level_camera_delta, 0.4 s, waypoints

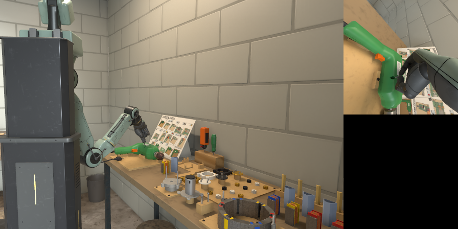R -170 319 1526, 41 91 10, -10 -6 99, 0, tips 23 43 128, 25 65 131, 8 53 83, -14 49 74. Base. Camera 431, 0 9 100, 100 -1 0

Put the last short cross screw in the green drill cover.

R501511501502500506501t501502499i500499500m500500501r500500500 B500500500
